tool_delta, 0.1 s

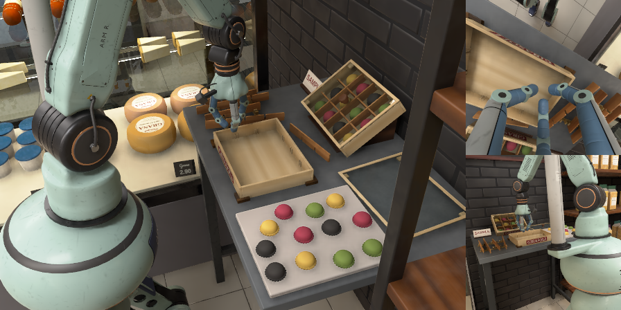R -46 650 970, 0 100 0, -25 0 97, 20, tips 0 -18 146, 16 9 147, -16 9 147. Base. Camera 732, -4 61 79, 100 7 0

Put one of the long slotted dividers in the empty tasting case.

R485540506500500505501i500500500m500500500 B500500500
